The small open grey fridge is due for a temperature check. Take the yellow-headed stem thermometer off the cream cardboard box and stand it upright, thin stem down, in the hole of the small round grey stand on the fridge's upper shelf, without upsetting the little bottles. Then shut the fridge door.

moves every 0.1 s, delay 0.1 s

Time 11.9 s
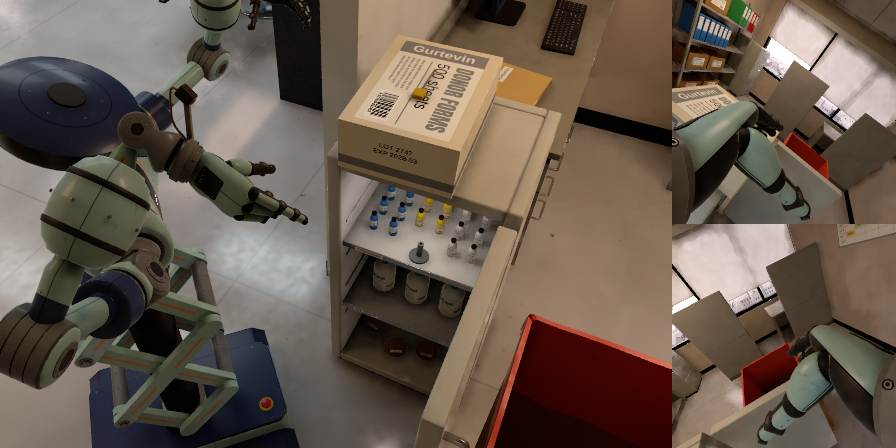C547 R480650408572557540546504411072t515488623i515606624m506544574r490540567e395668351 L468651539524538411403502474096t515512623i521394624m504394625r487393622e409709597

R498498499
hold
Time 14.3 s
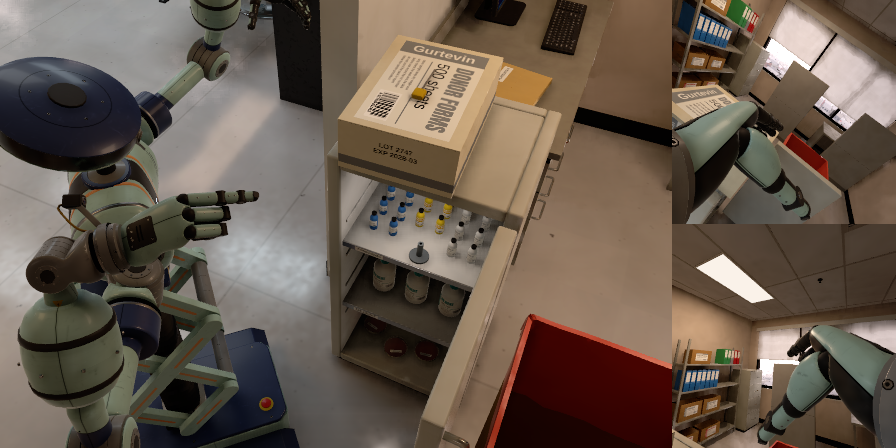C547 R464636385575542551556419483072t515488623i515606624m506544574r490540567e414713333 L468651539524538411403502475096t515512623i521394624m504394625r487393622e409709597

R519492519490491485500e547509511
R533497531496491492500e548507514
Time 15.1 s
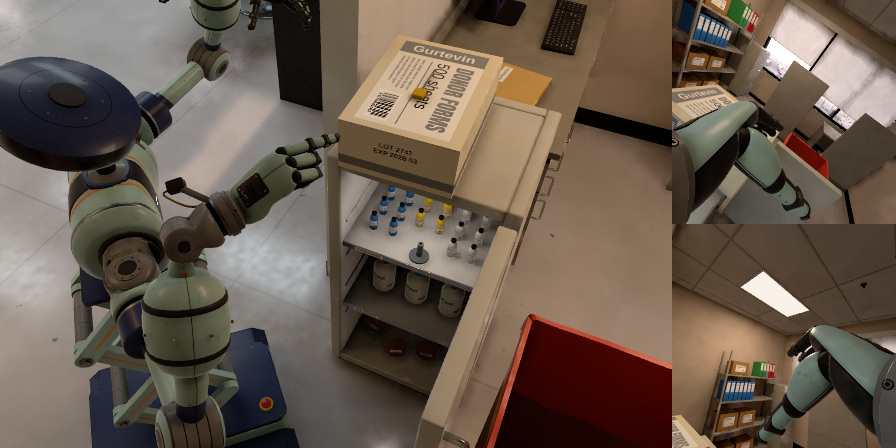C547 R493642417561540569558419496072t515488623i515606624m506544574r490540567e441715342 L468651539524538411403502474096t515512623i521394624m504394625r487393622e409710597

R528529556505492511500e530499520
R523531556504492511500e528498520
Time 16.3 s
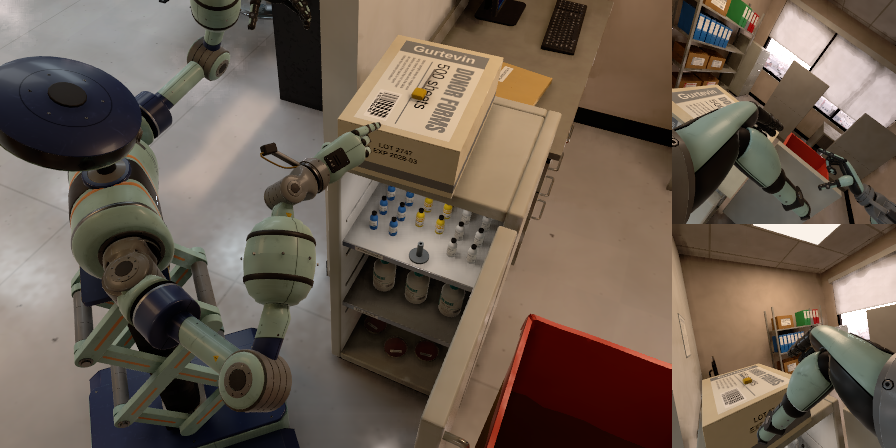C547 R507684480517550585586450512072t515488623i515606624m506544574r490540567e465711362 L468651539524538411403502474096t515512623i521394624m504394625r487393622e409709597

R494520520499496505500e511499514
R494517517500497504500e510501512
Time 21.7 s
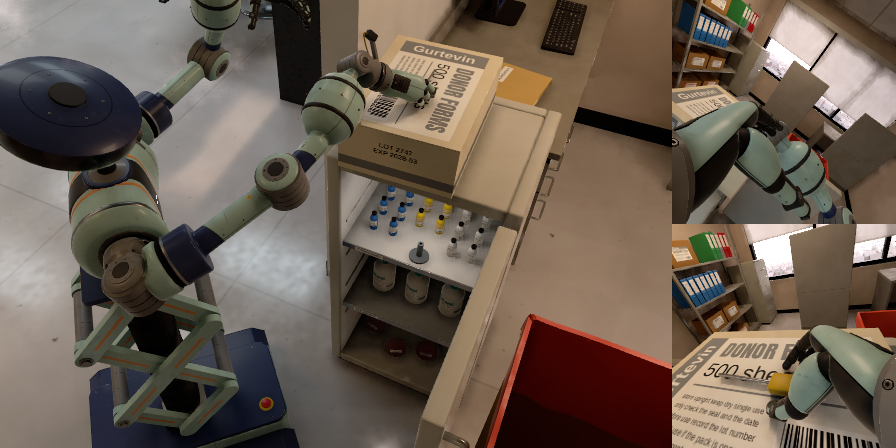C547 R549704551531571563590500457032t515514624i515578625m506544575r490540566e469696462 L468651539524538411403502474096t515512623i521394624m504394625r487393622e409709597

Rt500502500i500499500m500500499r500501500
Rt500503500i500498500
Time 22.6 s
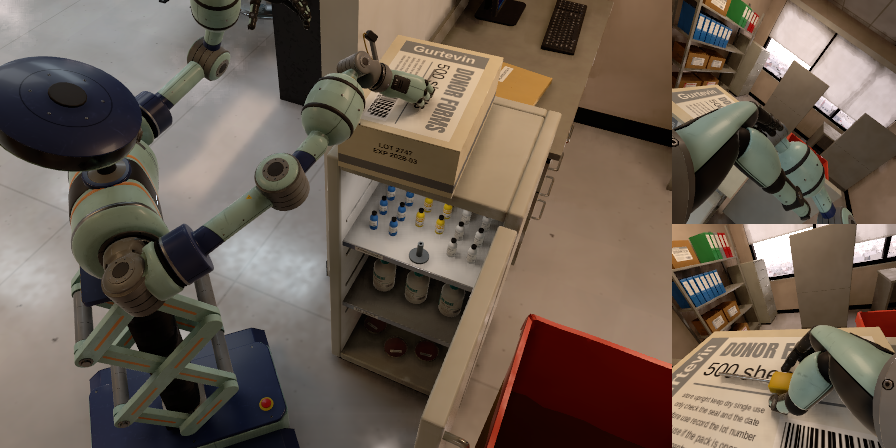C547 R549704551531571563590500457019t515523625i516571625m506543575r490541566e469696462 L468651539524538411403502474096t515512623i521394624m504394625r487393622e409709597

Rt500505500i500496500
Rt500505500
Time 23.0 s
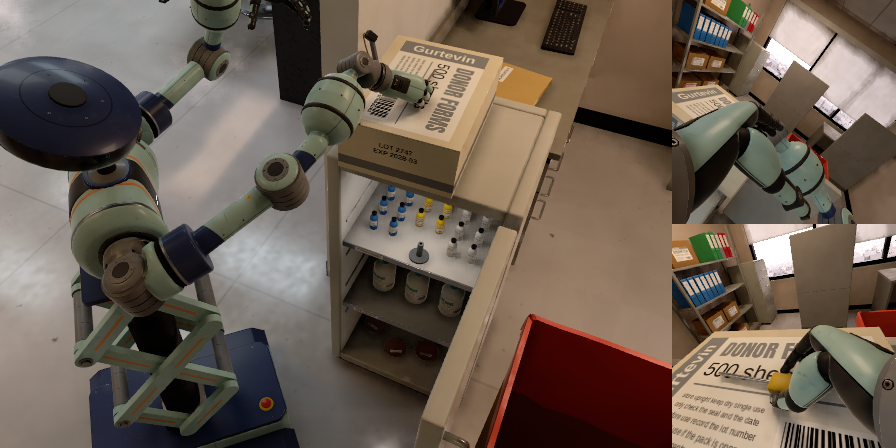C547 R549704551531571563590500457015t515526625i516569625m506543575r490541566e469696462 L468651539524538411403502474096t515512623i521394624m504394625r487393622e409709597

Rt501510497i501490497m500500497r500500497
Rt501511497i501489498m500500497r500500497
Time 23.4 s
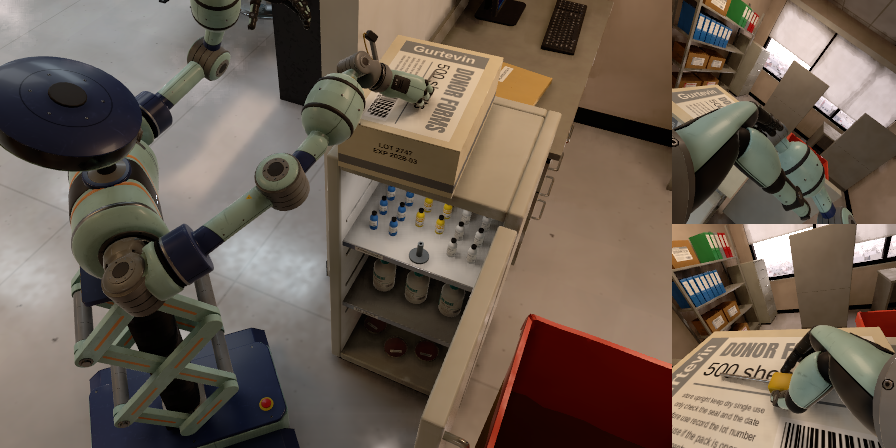C547 R549704551531571563590500457013t515527624i515568625m506544572r490541563e469696462 L468651539524538411403502474096t515512623i521394624m504394625r487393622e409709597

Rm500500497r500500497
Rm500500497r500500497
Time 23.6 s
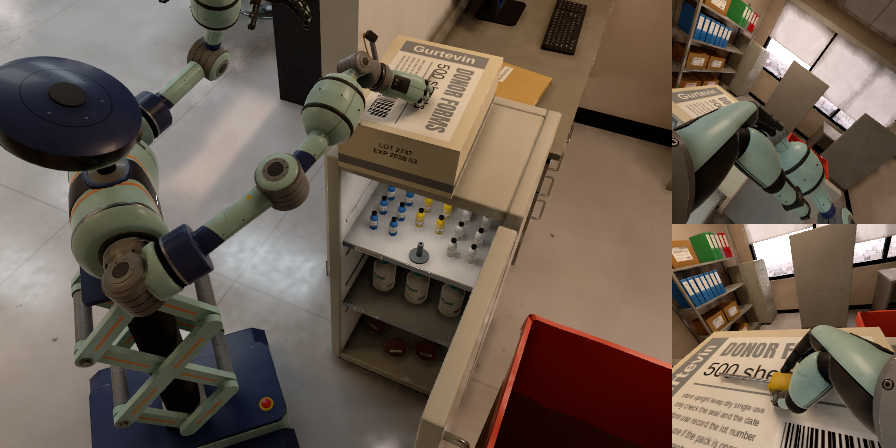C547 R549704551531571563590500457013t515528624i515568625m506544569r490541561e469696462 L468651539524538411403502474096t515512623i521394624m504394625r487393622e409709597

hold
Rt500508498i501491498m500500497r500501497
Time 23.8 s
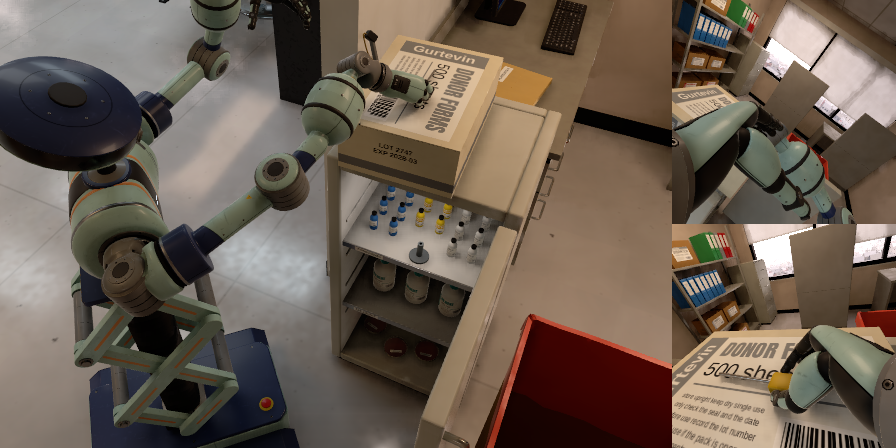C547 R549704551531571563590500457013t515528624i515568625m506544568r490541559e469696462 L468651539524538411403502474096t515512623i521394624m504394625r487393622e409709597

R494491492t500507499i501492499m500500497
R493479486500499499500t500506499i501493499m500500497
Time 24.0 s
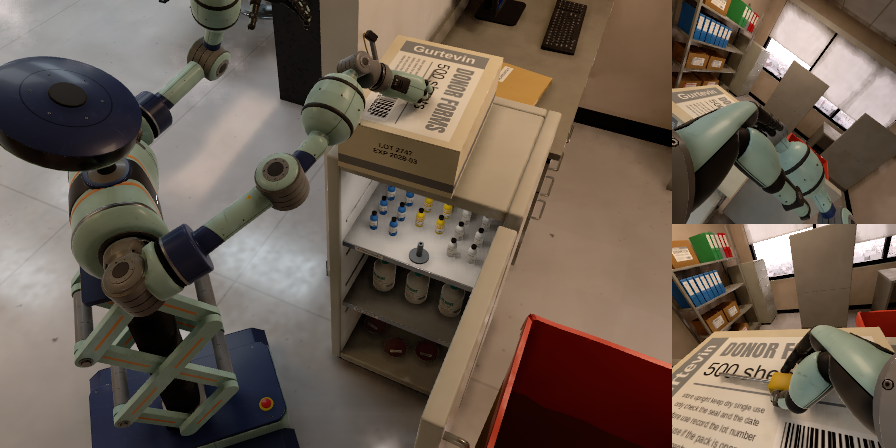C547 R549704551531571563590500457013t515528624i515568625m506544566r490541557e469696462 L468651539524538411403502474096t515512623i521394624m504394625r487393622e409709597

R494472476497496496500i501494499m500501498r500501499e504489485
R495472466494493494500t501506499
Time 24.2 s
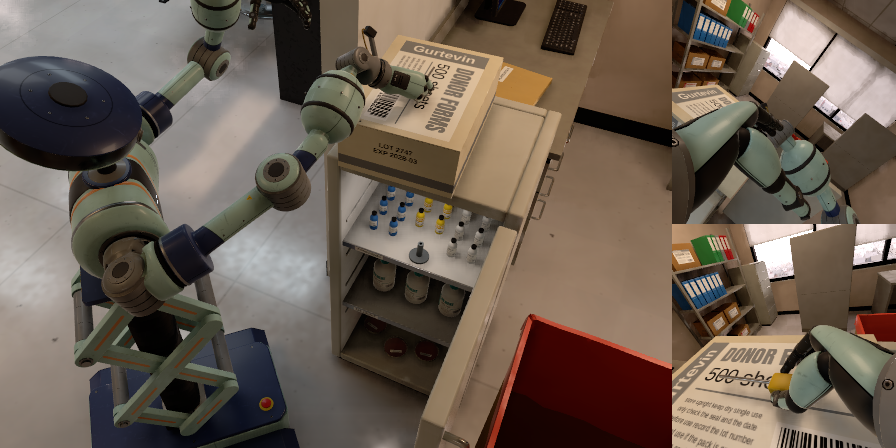C547 R549699548531571563591498458014t515527624i515568625m506544564r490542557e470694460 L468651540524538411403502474096t515512623i521394624m504394625r487393622e409709597

R499478460493490492500t501505499i501495499m500501500r500501500
R502487460491488490500m500500501r500500501
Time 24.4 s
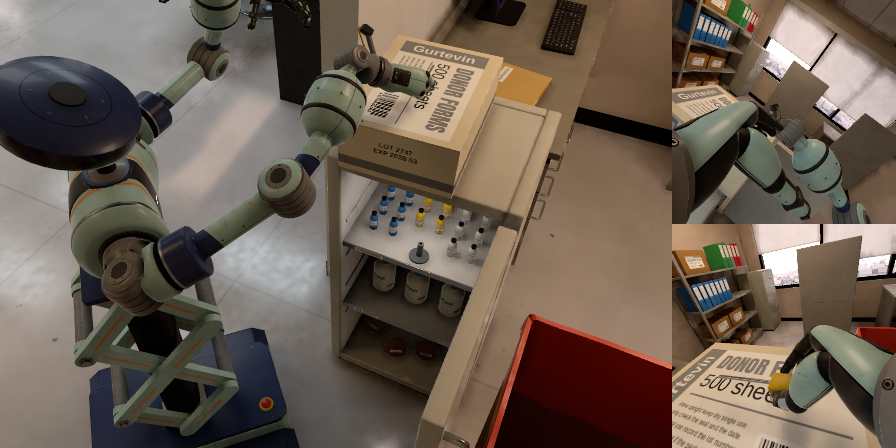C547 R548693540532572561593491463014t515527624i515568625m506545563r490542556e472690451 L468651539524538411403502475096t515512623i521394624m504394625r487393622e409709597

R504494462490488489500
R503495463490488490500t500505499i500495499m500500501r500500501e510505464
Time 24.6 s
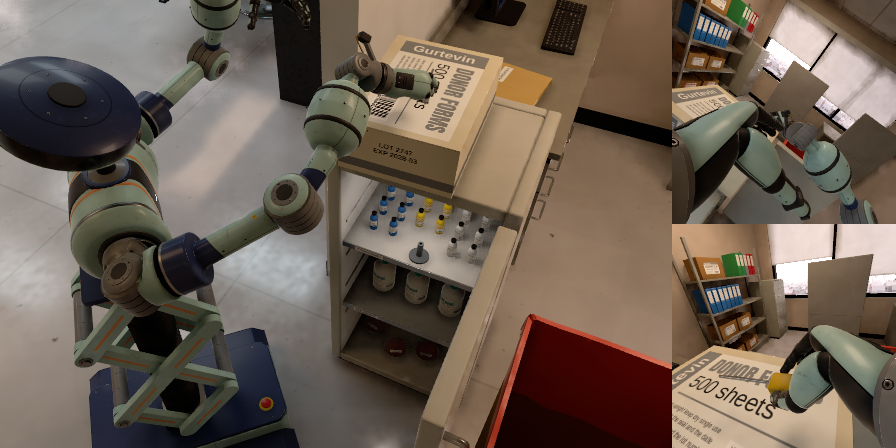C547 R549691531532574559594481472015t515527624i516568625m506545564r490543557e476690440 L468651539524538411403502475096t515512623i521394624m504394625r487393622e409709597

R502494464491488490500m500500501r500500501e508505465
R502492464491488489500e506506468
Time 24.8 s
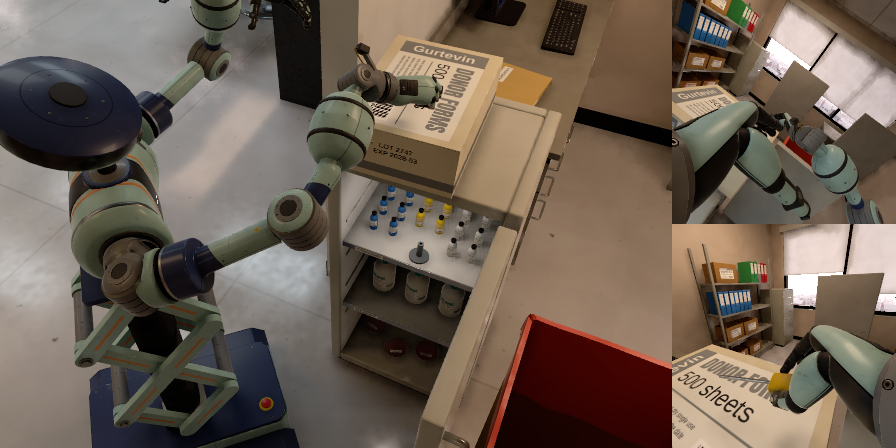C547 R551690524533576557594472482015t515527624i515568625m506545564r490543557e479690430 L468651539524538411403502474096t515512623i521394624m504394625r487393622e409709597

R502492465490488489500m500500501
R502492466490488490500
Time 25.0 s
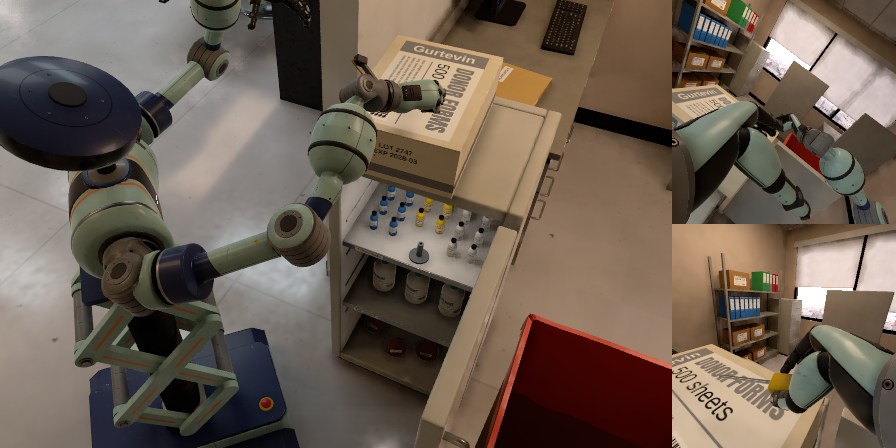C547 R552689516535577554593463493015t515527624i515568625m506544565r490542558e480690421 L468651539524538411403502475096t515512623i521394624m504394625r487393622e409709597

R501491467491488490500
R501492467490488490500
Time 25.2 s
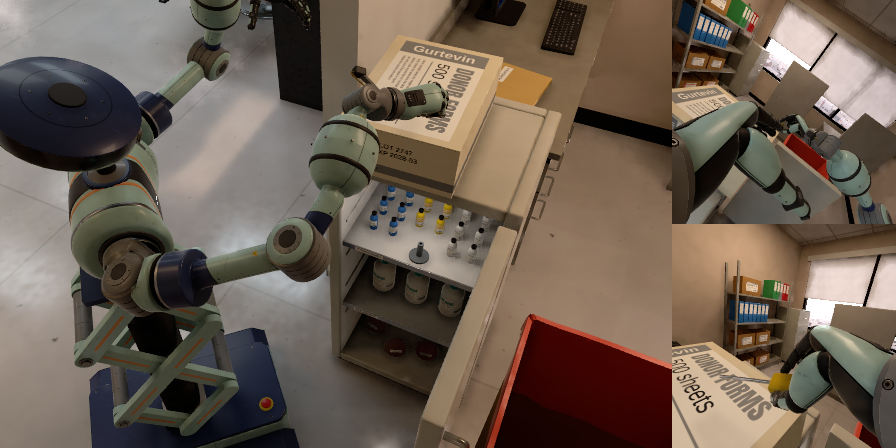C547 R552687508536578551589455506015t515527624i515568625m506545565r490542558e480692410 L468651539524538411403502474096t515512623i521394624m504394625r487393622e409709597

R501492467490488489500
R500491468491487489500e498505478
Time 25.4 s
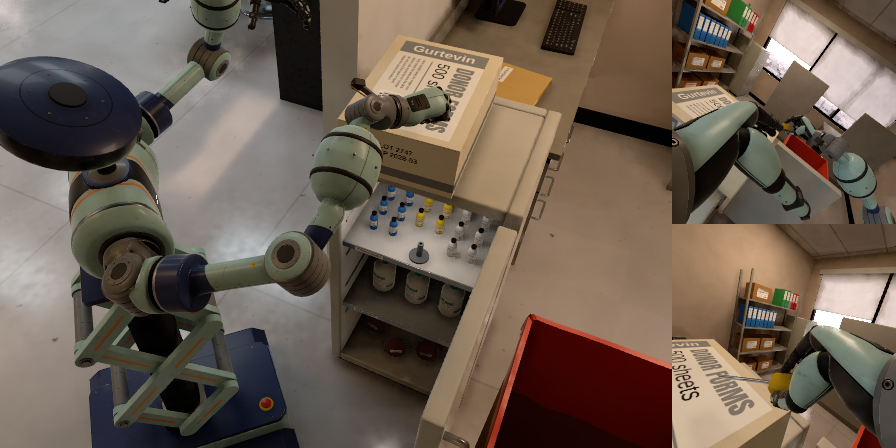C547 R553686502538579549585450515015t515527624i515568625m506545565r490542558e479692406 L468651539524538411403502475096t515512623i521394624m504394625r487393622e409709597

R499491470491487490500
R498490470490488490500
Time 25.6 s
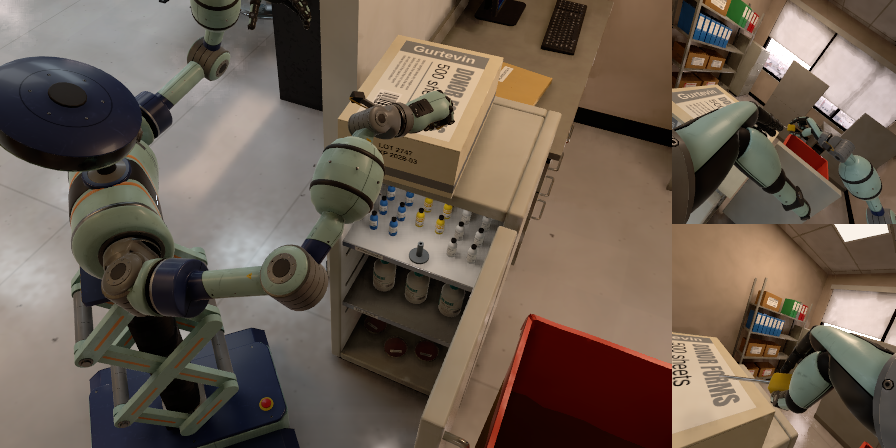C547 R554684495540579547579444526015t515527624i515568625m506545565r490542558e478693399 L468651539524538411403502475096t515512623i521394624m504394625r487393622e409709597

R498492472490488489500
R498493473490488489500
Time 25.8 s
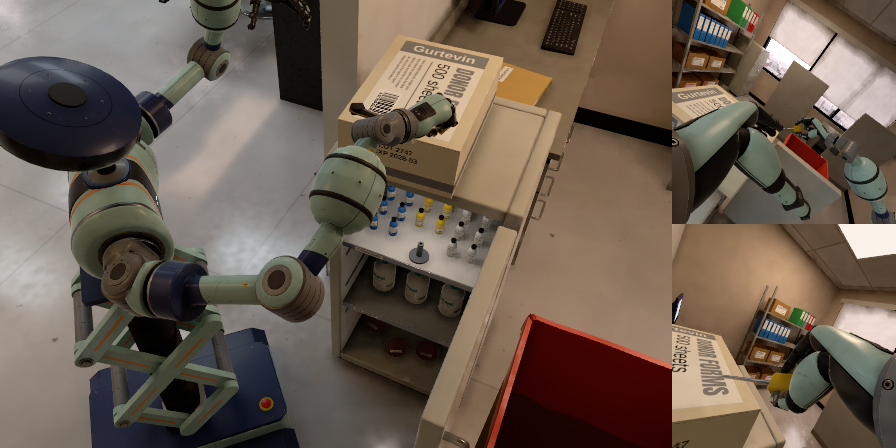C547 R554682489542579545572441537015t515527624i515568625m506545565r490542558e477693394 L468651539524538411403502475096t515512623i521394624m504394625r487393622e409709597

R497501476490488490500
R496510481491488490500
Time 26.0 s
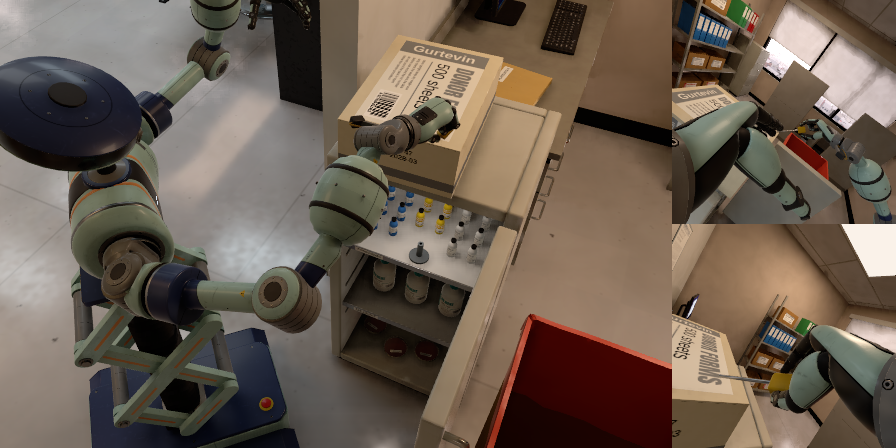C547 R554681484545579543563438547015t515527624i515568625m506545565r490542558e476694389 L468651539524538411403502475096t515512623i521394624m504394625r487393622e409709597

R494524489491488489500
R493535497490488489500
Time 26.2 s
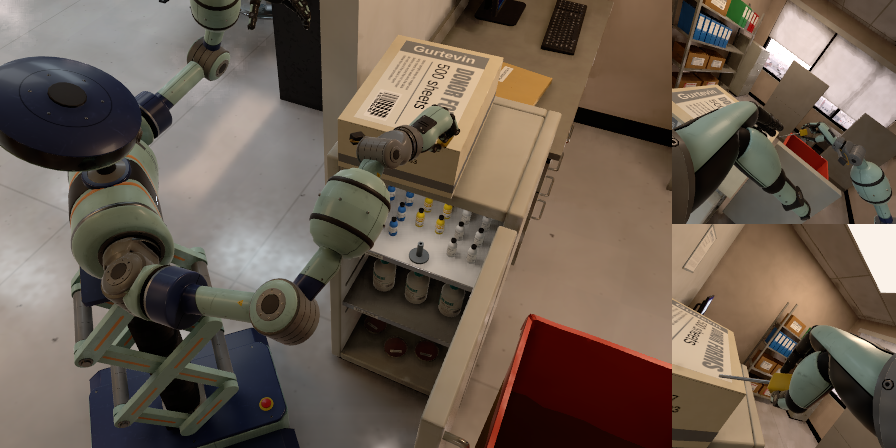C547 R553684480547578542554437556015t515527624i515568625m506545565r490542558e475697385 L468651539524538411403502475096t515512623i521394624m504394625r487393622e409709597

R492544502490488490500e504522496
R492548504490488490500e504522497
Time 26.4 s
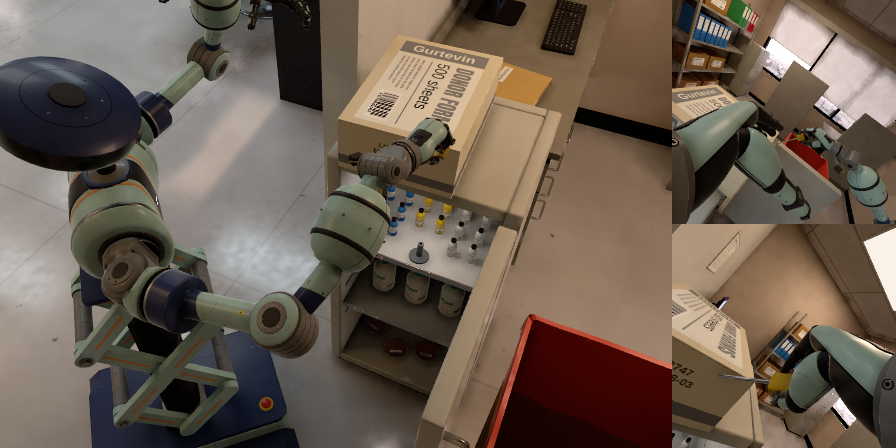C547 R552693480550577540543438565015t515527624i515568625m506545565r490542558e475701381 L468651539524538411403502474096t515512623i521394624m504394625r487393622e409709597

R491549504490488489500e505524499
R491549505491488489500e505523501
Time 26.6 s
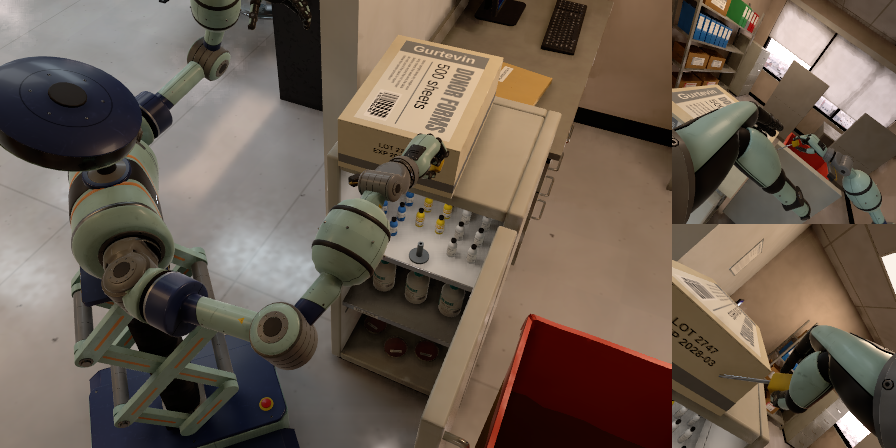C547 R551703481552576539532440573015t515527624i515568625m506545565r490542558e475705378 L468651539524538411403502475096t515512623i521394624m504394625r487393622e409709597

R491550504491488490500
R491550505490488490500
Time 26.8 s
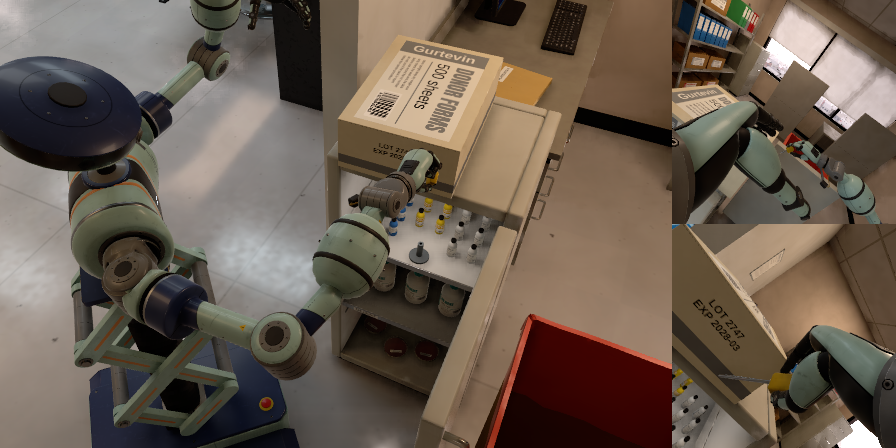C547 R550714482555574538521443579015t515527624i515568625m506545565r490542558e474710376 L468651539524538411403502474096t515512623i521394624m504394625r487393622e409709597

R491550505490488490500
R491550505490488489500
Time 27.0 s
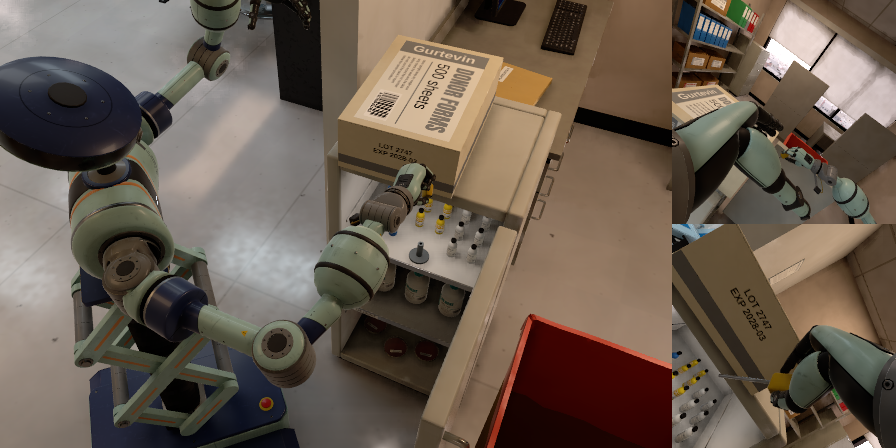C547 R549724483558573538510448585015t515527624i515568625m506545565r490542558e475714375 L468651539524538411403502474096t515512623i521394624m504394625r487393622e409709597

R491550505490488489500
R491549505491488489500
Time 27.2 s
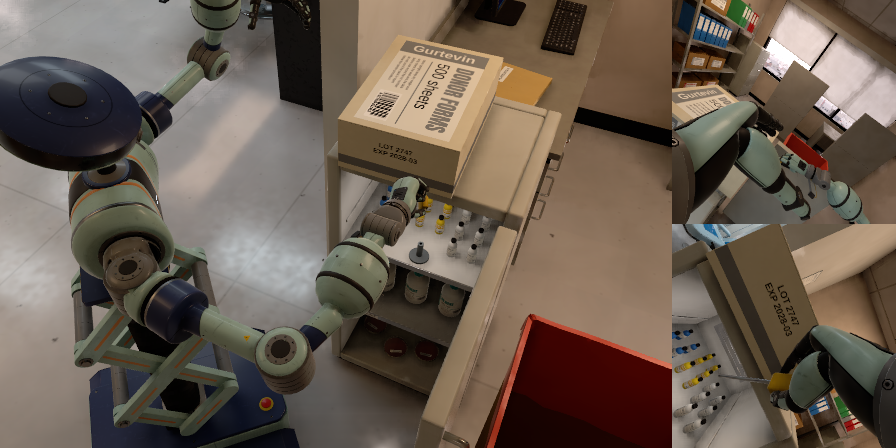C547 R547735484560571538498454589015t515527624i515568625m506545565r490542558e475719375 L468651539524538411403502474096t515512623i521394624m504394625r487393622e409709597

R491549505491488490500e506525512
R491549504490488490500
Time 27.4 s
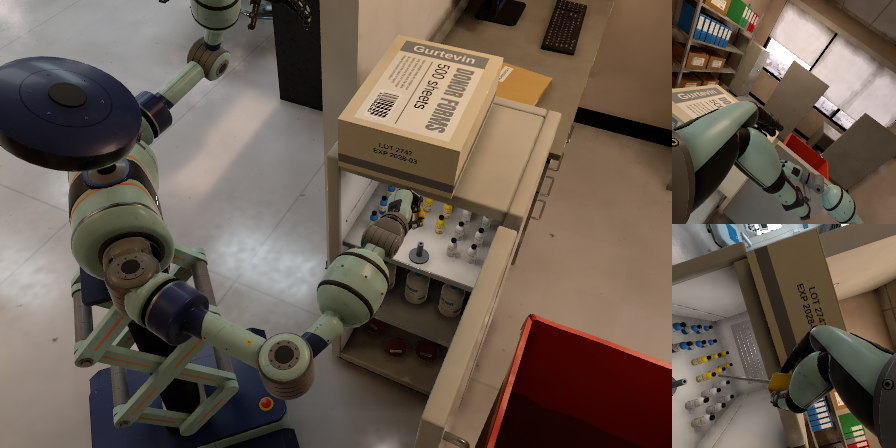C547 R546748485562568539484463591015t515527624i515568625m506545565r490542558e475726375 L468651539524538411403502474096t515512623i521394624m504394625r487393622e409709597

R491549504490488489500
R491549504490488489500
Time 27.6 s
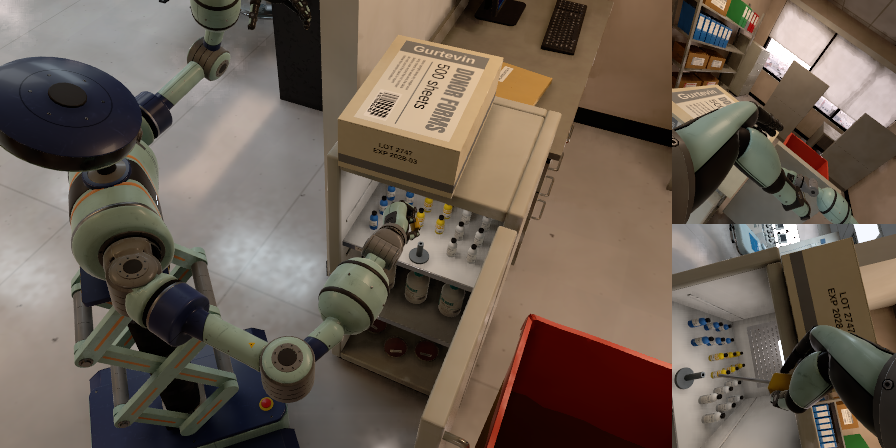C547 R545756486564566539476469592015t515527624i515568625m506545565r490542558e475728376 L468651539524538411403502474096t515512623i521394624m504394625r487393622e409709597

R492546504491489489500
R493540504492490490500
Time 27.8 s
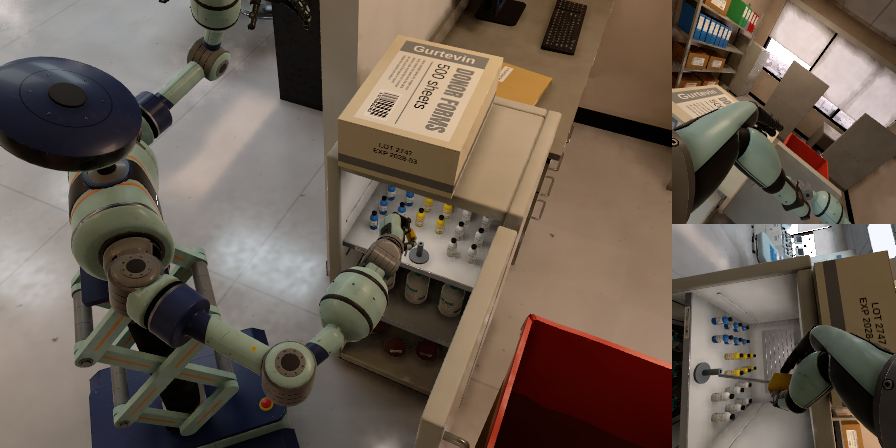C547 R544767487565564540466478591015t515527624i515568625m506545565r490542558e475735377 L468651539524538411403502474096t515512623i521394624m504394625r487393622e409709597

R494532503493492492500e503519515
R495523502495494494500
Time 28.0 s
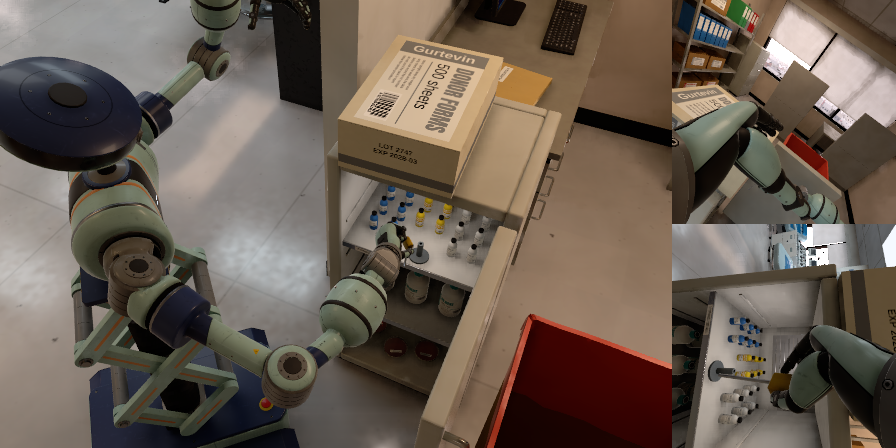C547 R543777488567562541457487589015t515527624i515568625m506545565r490542558e475741379 L468651539524538411403502474096t515512623i521394624m504394625r487393622e409709597

R496512501497497497500
R497505500498499499500
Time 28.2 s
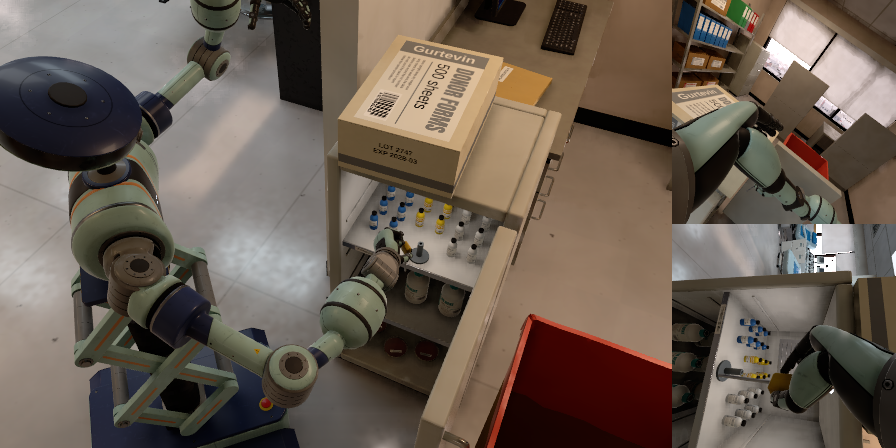C547 R542780488567561542454490588015t515527624i515568625m506545565r490542558e475742380 L468651539524538411403502474096t515512623i521394624m504394625r487393622e409709597

hold
hold
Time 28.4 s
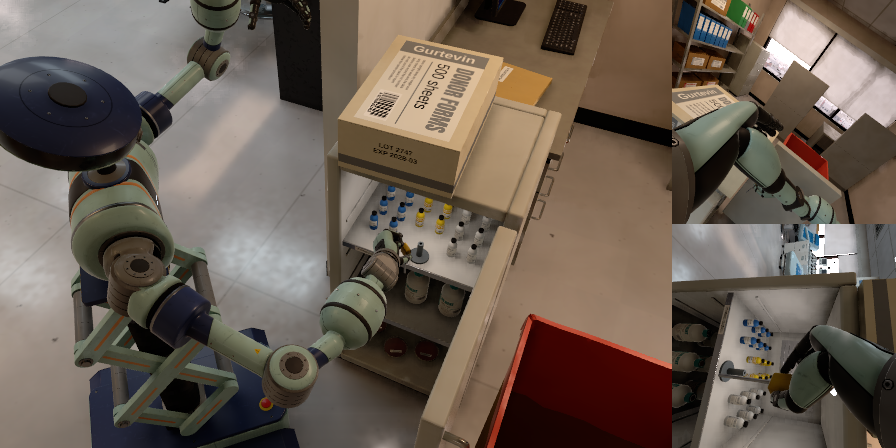C547 R542781488567561542454491588015t515527624i515568625m506545565r490542558e475742380 L468651539524538411403502474096t515512623i521394624m504394625r487393622e409709597

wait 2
R497498500
hold
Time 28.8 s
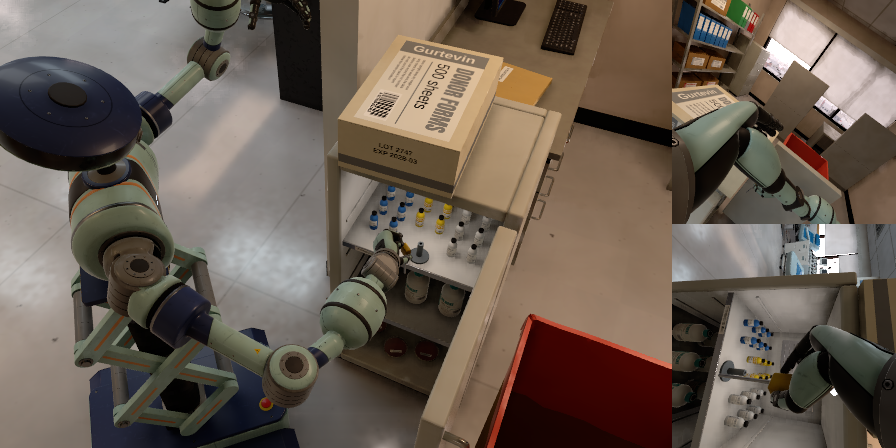C547 R542781488567561542454491588015t515527624i515568625m506545565r490542558e475742380 L468651539524538411403502474096t515512623i521394624m504394625r487393622e409709597

hold
R504499512501501500500
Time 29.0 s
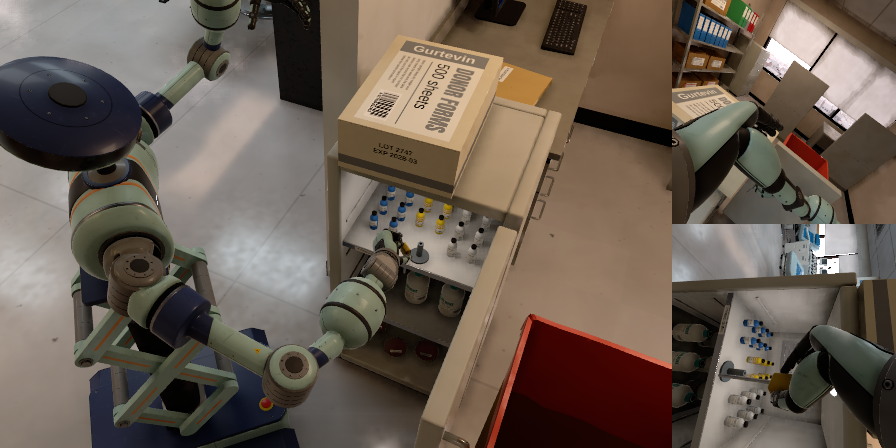C547 R542780488567561542454491588015t515527624i515568625m506545565r490542558e475742380 L468651539524538411403502474096t515512623i521394624m504394625r487393622e409709597

R510500525501502499500t501503499i501496499m500500501r500499501
R515501538502503499500
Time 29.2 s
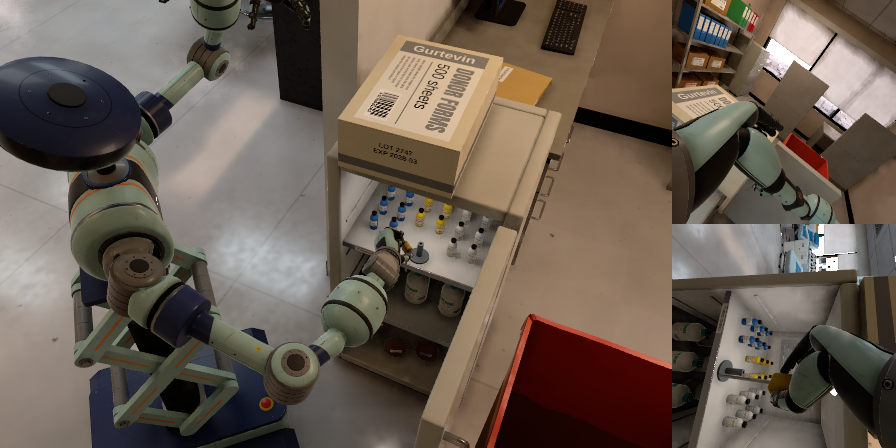C547 R544780491568561542455490589015t515527624i515568625m506545565r490542558e476743382 L468651539524538411403502474096t515512623i521394624m504394625r487393622e409709597

R517501544502504500500i500497499m500499502r500499502
R517501544502504500500
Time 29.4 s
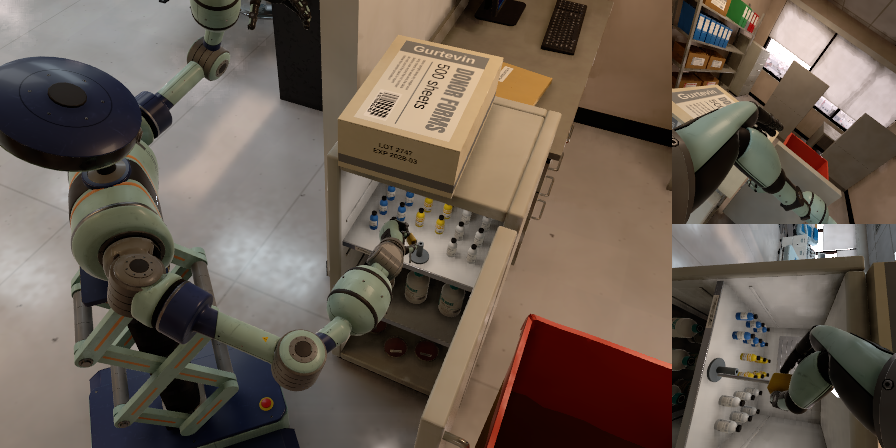C547 R548781500569560541457489589015t515526624i516568625m506544566r490542559e479744389 L468651539524538411403502474096t515512623i521394624m504394625r487393622e409709597

R515500539502503499500t500503500
R511499531501503499500m500500501r500500501e505507547
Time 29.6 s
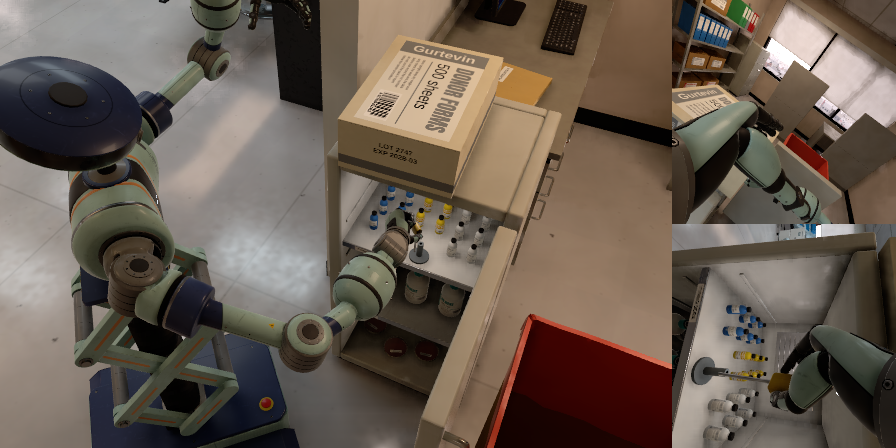C547 R553782511570559540459487590015t515526624i515568625m506543567r490541560e482746404 L468651539524538411403502474096t515512623i521394624m504394625r487393622e409709597

R507499522e503505539
R503497512e500506527
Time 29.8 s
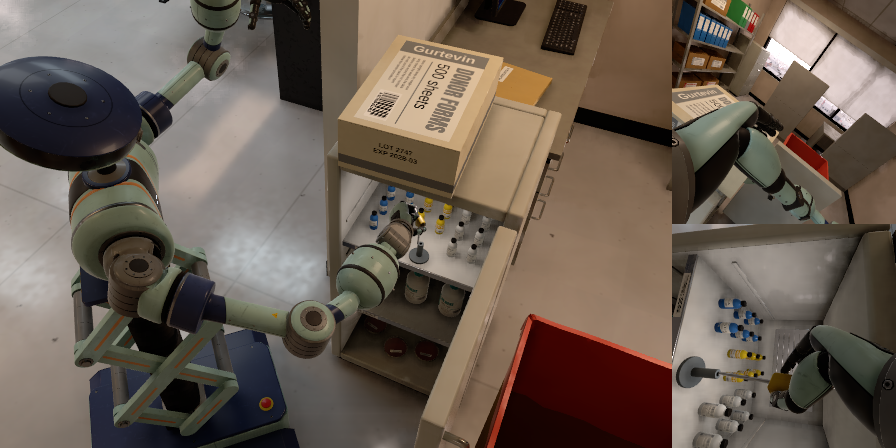C547 R555782515570559539461487591015t515526624i515568625m506543568r490541560e482746407 L468651539524538411403502474096t515512623i521394624m504394625r487393622e409709597

Re499507517
R497498499501501499500m500500501
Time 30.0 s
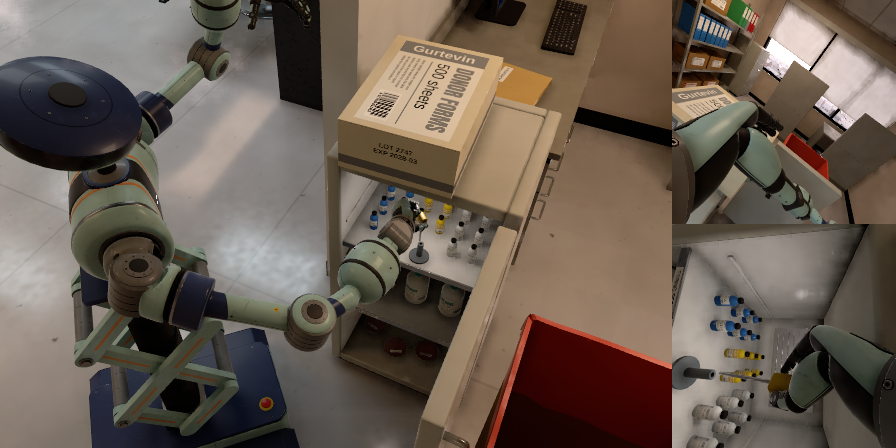C547 R556782518570559539461487591015t515526625i515568625m506543568r490541561e483745411 L468651539524538411403502474096t515512623i521394624m504394625r487393622e409709597

hold
Rt499503499
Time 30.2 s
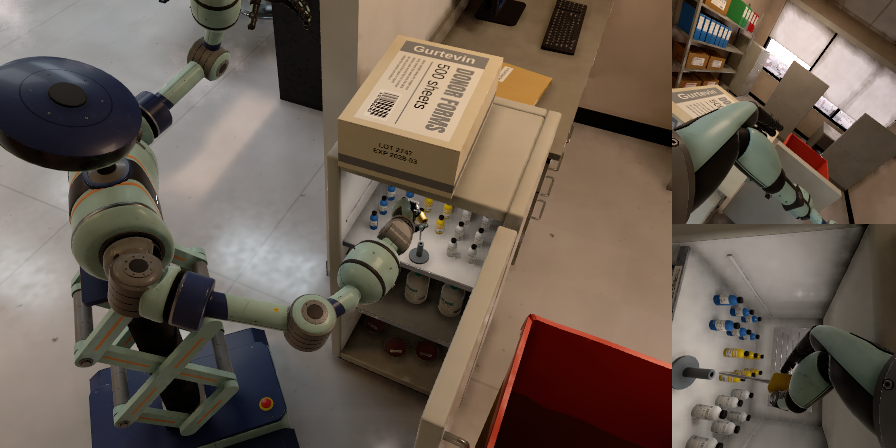C547 R556782517571559539461486591015t515526625i515568625m506543568r490541561e483745411 L468651539524538411403502474096t515512623i521394624m504394625r487393622e409709597

hold
R498500499
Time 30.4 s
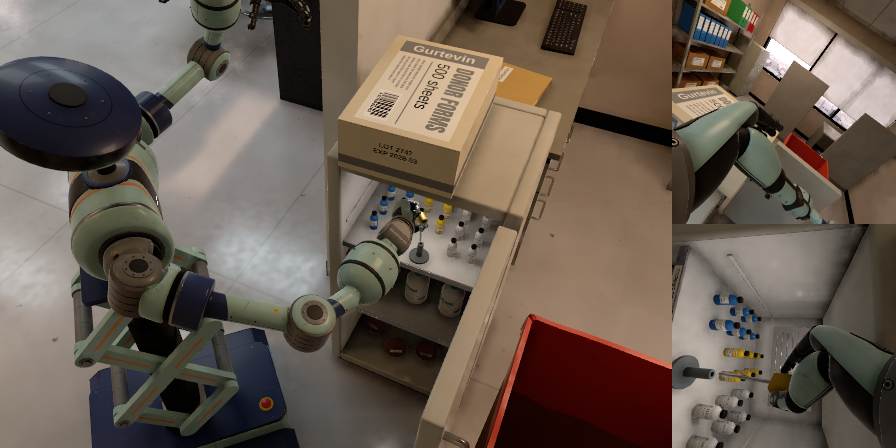C547 R556782517571558539461486591015t515526624i515568625m506543569r490541561e483746411 L468651539524538411403502474096t515512623i521394624m504394625r487393622e409709597

R499503497
R498505497
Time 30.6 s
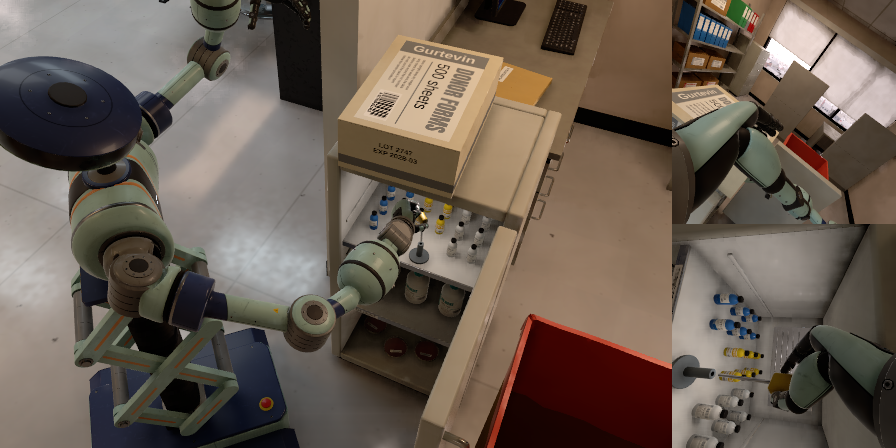C547 R556783517571558539461486591015t514526624i515568625m506543569r490541561e483746411 L468651539524538411403502474096t515512623i521394624m504394625r487393622e409709597

R498504498
R498502500
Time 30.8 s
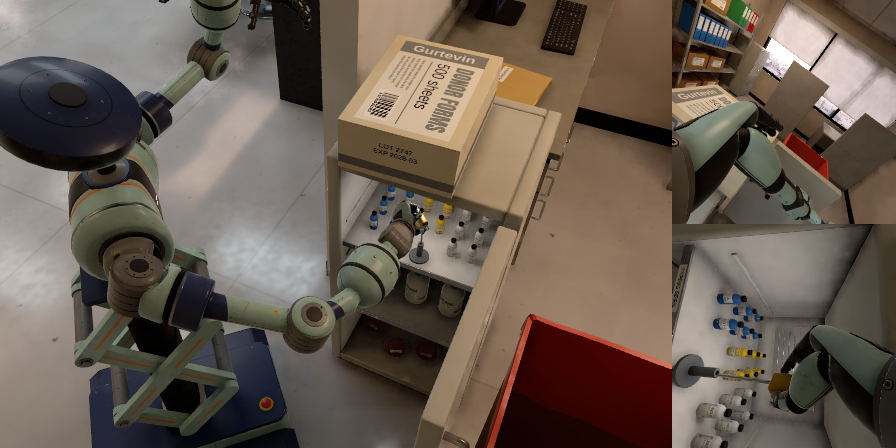C547 R556785517571559539461486591015t514526624i515568625m506543569r490541561e482747411 L468651539524538411403502474096t515512623i521394624m504394625r487393622e409709597

R498501501
R497500501
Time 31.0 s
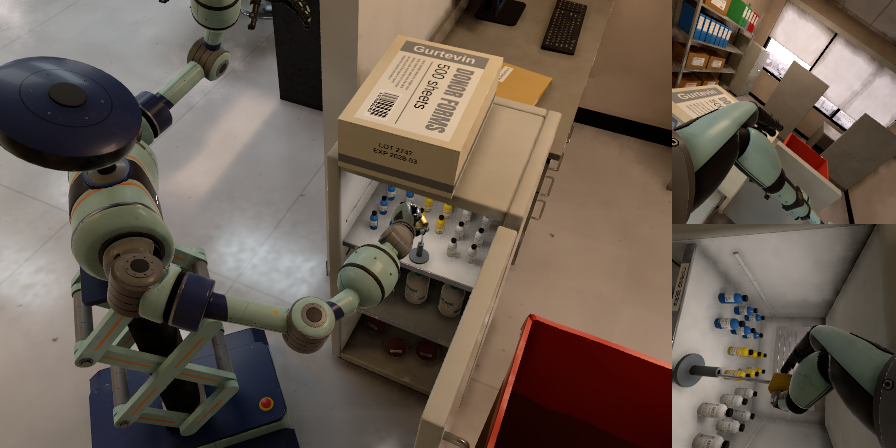C547 R557786517571558539461486591015t514526624i515568625m506543569r490541561e482748412 L468651539524538411403502474096t515512623i521394624m504394625r487393622e409709597

R497500500
R497501500
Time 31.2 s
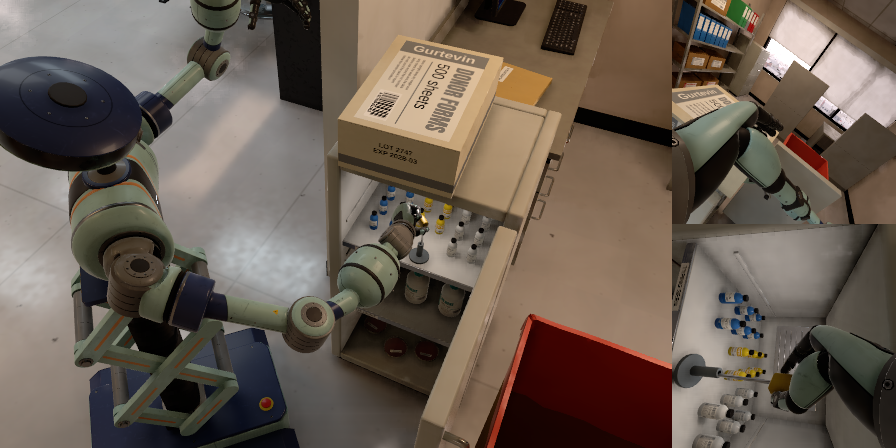C547 R557786517571558539461486591015t514526624i515568625m506543569r490541561e482749412 L468651539524538411403502474096t515512623i521394624m504394625r487393622e409709597

R497502500
hold
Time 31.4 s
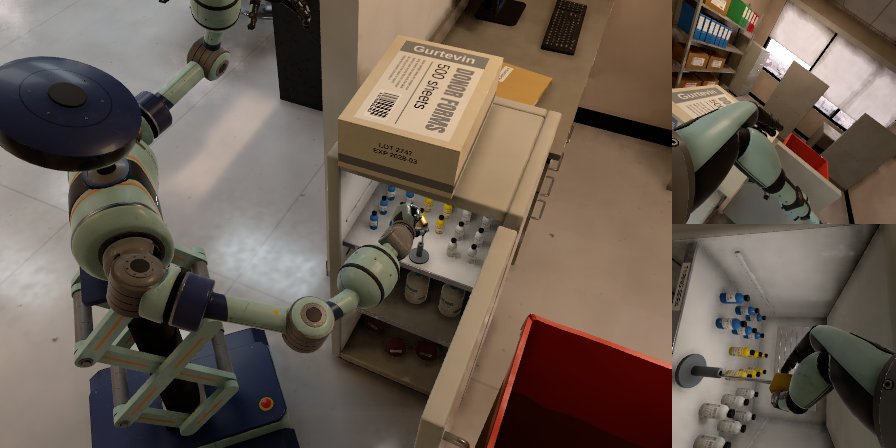C547 R557787517571558539461486591015t514526624i515568625m506543569r490541561e482749412 L468651539524538411403502474096t515512623i521394624m504394625r487393622e409709597

R497498499t502503500r500500501
hold
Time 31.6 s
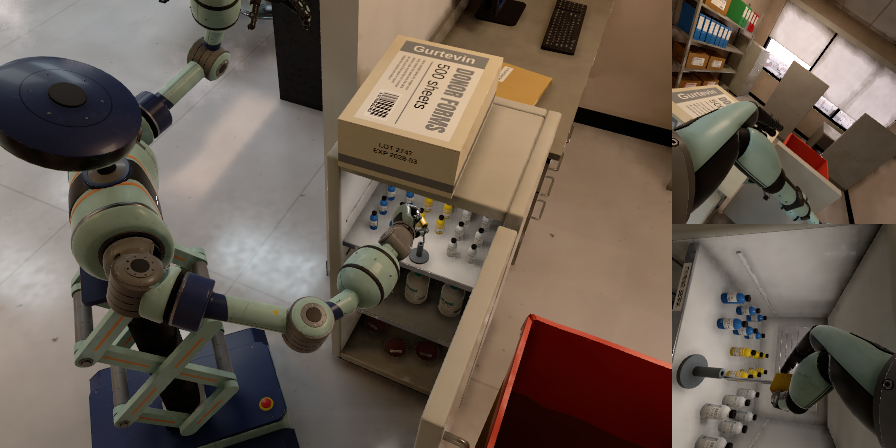C547 R557787517571559539461486591015t514526624i515568625m506543569r490541561e482750413 L468651539524538411403502474096t515512623i521394624m504394625r487393622e409709597

hold
R497494499
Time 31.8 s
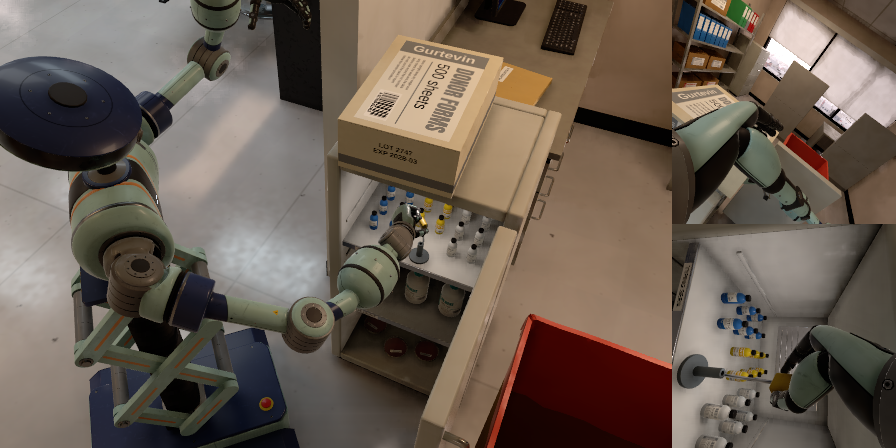C547 R557787517571559539461486591015t515526625i515568625m506543569r490541562e482750412 L468651539524538411403502474096t515512623i521394624m504394625r487393622e409709597

R497492500499500500500
R496491501497500502500
